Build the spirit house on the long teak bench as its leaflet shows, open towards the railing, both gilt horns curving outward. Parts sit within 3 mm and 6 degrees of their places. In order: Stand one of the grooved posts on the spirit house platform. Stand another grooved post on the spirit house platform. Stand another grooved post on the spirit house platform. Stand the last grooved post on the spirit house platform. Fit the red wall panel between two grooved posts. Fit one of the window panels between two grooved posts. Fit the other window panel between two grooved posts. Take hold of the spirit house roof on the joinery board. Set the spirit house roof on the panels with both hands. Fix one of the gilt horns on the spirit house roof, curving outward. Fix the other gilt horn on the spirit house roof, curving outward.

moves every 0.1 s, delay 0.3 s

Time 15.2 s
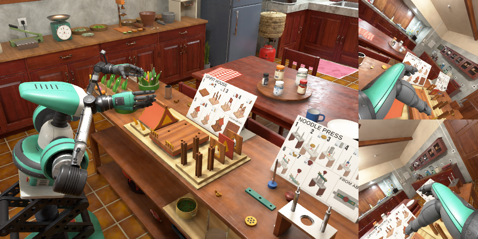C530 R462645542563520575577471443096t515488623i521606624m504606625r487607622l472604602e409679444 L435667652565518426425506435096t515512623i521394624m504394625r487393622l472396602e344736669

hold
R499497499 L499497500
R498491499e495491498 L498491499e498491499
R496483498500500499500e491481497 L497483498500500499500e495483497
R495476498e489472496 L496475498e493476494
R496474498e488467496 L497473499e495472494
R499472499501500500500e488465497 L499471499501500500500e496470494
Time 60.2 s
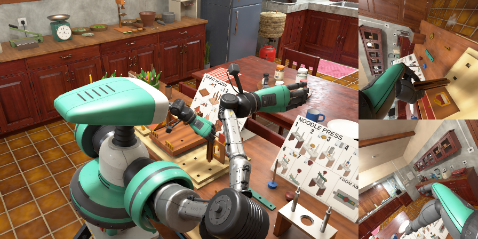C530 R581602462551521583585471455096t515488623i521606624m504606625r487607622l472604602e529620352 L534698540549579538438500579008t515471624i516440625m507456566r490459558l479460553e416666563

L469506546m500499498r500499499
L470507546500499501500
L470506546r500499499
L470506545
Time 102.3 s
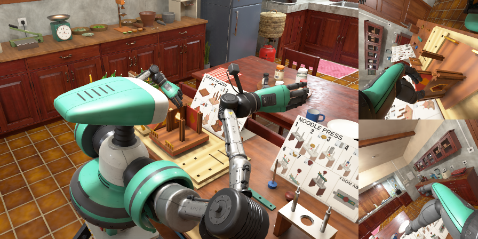C530 R581602462551521583585471455096t515488623i521606624m504606625r487607622l472604602e529620352 L497695617540588527439504579023t515472625i523434626m507434626r490460566l478461559e415667563

L551502470499468501500
L551502471499468501500
L551502471498468500500
L551501471499468500500
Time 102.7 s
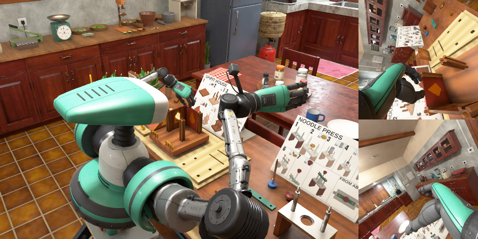C530 R581602462551521583585471455096t515488623i521606624m504606625r487607622l472604602e529620352 L515693606523590538412503547023t515472625i523434626m507434626r490460566l478461559e413666563

L552503472499468501500
L552505472499468501500
L551509473499469500500
L550513473500471500500
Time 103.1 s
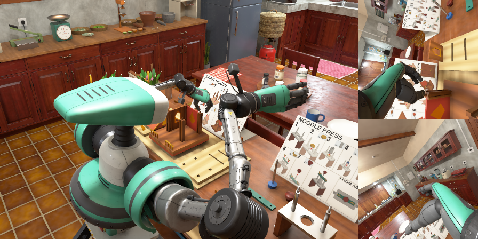C530 R581602462551521583584471455096t515488623i521606624m504606625r487607622l472604602e529620352 L532694596506591542401502510023t515472625i523434626m507434626r490460566l478461559e423667564

L548518475500474501500
L545522476499476501500e561501471
L539524479499479500500e554498470
L534522482500482500500e546501467
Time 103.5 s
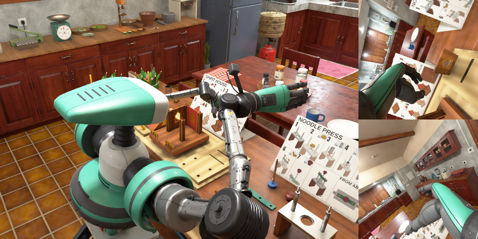C530 R581602462551521583584471455096t515488623i521606624m504606625r487607622l472604602e529620352 L555699584486592538406500465023t515472625i523434626m507434626r490460566l478461559e455669557

L526518486501487500500e537500471
L519513489500491500500e527500476
L511507495500494500500
L504504497
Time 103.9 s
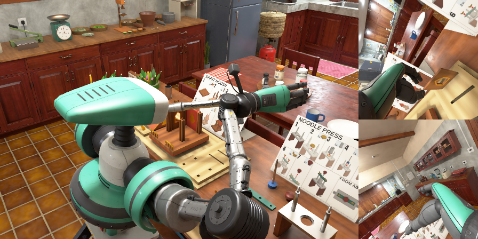C530 R581602462551521583585471455096t515488623i521606624m504606625r487607622l472604602e529620352 L567707577478592532417499444023t515472625i523434626m507434626r490460566l478461559e471669548

hold
L499500500
hold
hold
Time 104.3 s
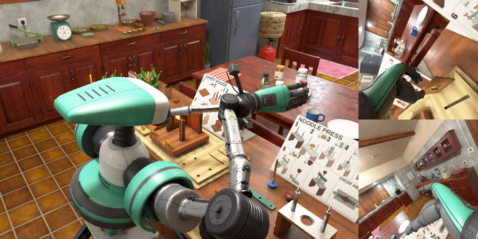C530 R581602462551521583585471455096t515488623i521606624m504606625r487607622l472604602e529620352 L571710575475592530422499438023t515472625i523434626m507434626r490460566l478461559e478668541

L499506501
L498513502
L498518502
L499518501
L499516500
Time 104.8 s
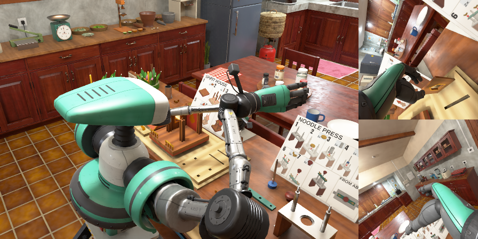C530 R581602462551521583585471455096t515488623i521606624m504606625r487607622l472604602e529620352 L571712575475592530422499438023t515472625i523434626m507434626r490460566l478461559e478670541

L499512500
hold
L500502500
hold
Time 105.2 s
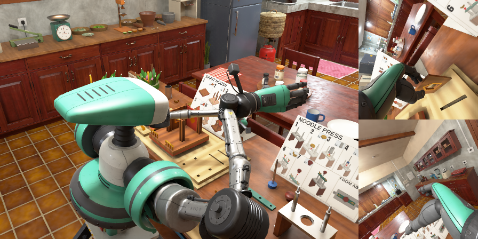C530 R581602462551521583585471455096t515488623i521606624m504606625r487607622l472604602e529620352 L570718575475592530422499438023t515472625i523434626m507434626r490460566l478461559e478672541

hold
Lt500495499i500504499m499504499
Lt500493499i500507499m499506499
Li500506500m500506500
Lt500496500i500504500m500505500
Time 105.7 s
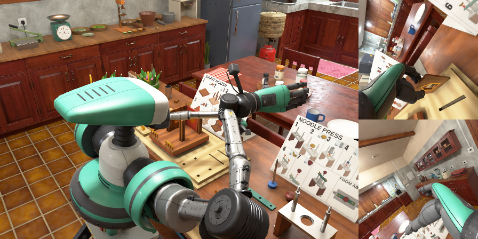C530 R581602462551521583585471455096t515488623i521606624m504606625r487607622l472604602e529620352 L570719575475592530422499438021t515471625i523435626m507435626r490460566l478461559e478673541

Lt500497500i500504500m500505500
Lt500497500i500505500m500505500
Lt500496500i500505500m500505500
Lt500498500i500505500m500505500
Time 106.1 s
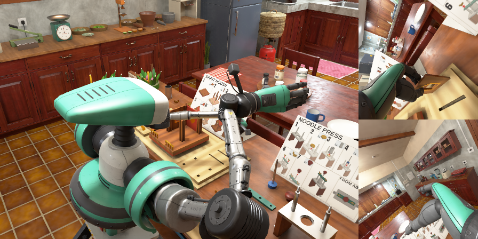C530 R581602462551521583585471455096t515488623i521606624m504606625r487607622l472604602e529620352 L570719575475592530422499438009t515465624i523441625m506442625r490460566l478461559e478673541

Li500501499m500501499
Lt501493498i499502499m500502498r500500499l501500499
L500499500t501490496i499503498m500503497r500500497l501500497
L500491500t501491497
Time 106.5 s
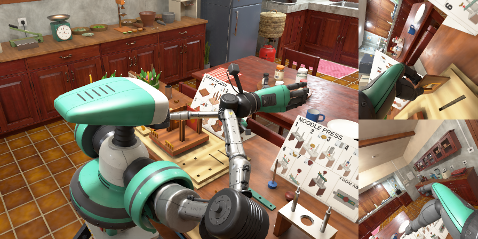C530 R581602462551521583585471455096t515488623i521606624m504606625r487607622l472604602e529620352 L570719575475592530422499438004t515465625i524446626m506446626r490460566l478461559e478673541

L500481500i499505498m499505498r500500497l500500497
L499473500501501499500r500500497l500500498
L497469500501502500500l500500498
L492463503501508500500r500500497l501499498
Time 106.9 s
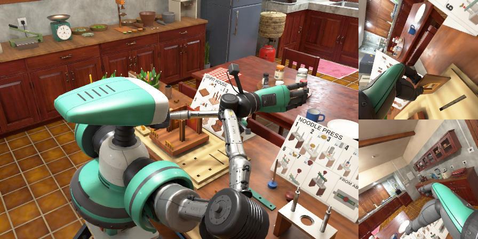C530 R581602462551521583585471455096t515488623i521606624m504606625r487607622l472604602e529620352 L571716576475592530422499438002t515463624i524446625m506445625r490460563l479461556e478672541

L486457506501514501500e477485523
L479451511502519501500r500499497l500499498e468484528
L476449512502523501500e465484527
L474448512502525501500
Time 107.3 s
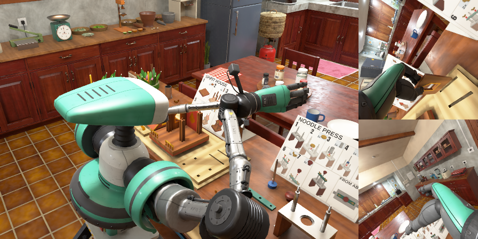C530 R581602462551521583585471455096t515488623i521606624m504606625r487607622l472604602e529620352 L569704576478592533417501444002t515463624i523446625m506446625r490460560l479460554e475669544

L473449512503526501500r499499499l500499499
L469453512503528501500
L465458513503530501500
L459467514503531500500r500499499l500500499
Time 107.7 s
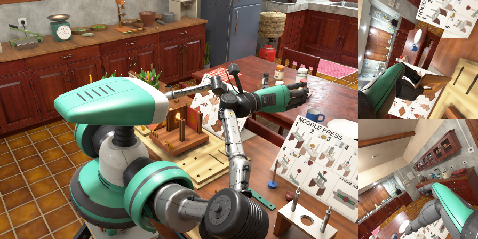C530 R581602462551521583585471455096t515488623i521606624m504606625r487607622l472604602e529620352 L558681582491590543403501478002t515463624i523446625m506446625r490459557l479459552e458661557

L455478513503531499500
L450490512503532499500
L449498512502532499500
L449502512502532499500
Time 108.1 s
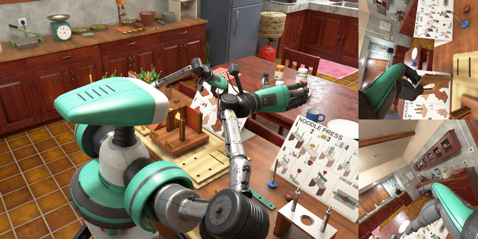C530 R581602462551521583585471455096t515488623i521606624m504606625r487607622l472604602e529620352 L546668587508588547401501515002t515463624i523446625m506446625r490458556l478458551e445659562

L451503511502530499500e458502499
L456503510502527499500
L463503509502522500500
L474503507501517500500
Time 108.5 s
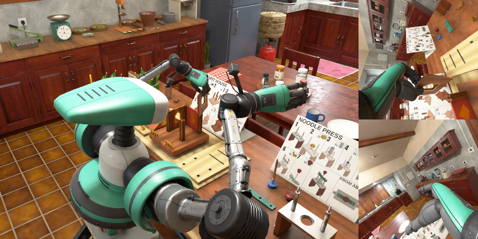C530 R581602462551521583585471455096t515488623i521606624m504606625r487607622l472604602e529620352 L524667591532585542420501560002t515463624i523446625m506446625r490458556l478458551e421662564

L483502504500511500500t500491498i499504499m500504499r500499500
L492501502500506500500
L497501501
hold
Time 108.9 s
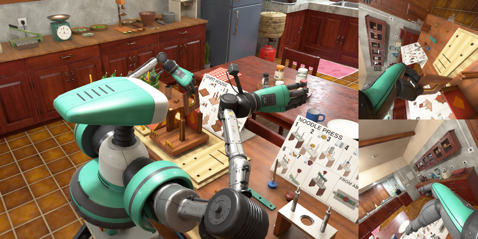C530 R581602462551521583585471455096t515488623i521606624m504606625r487607622l472604602e529620352 L512668594543584534437500578002t515463624i523446625m506446625r490458556l478458551e414663563

hold
hold
L501503499500501499500
L502506498500502498500
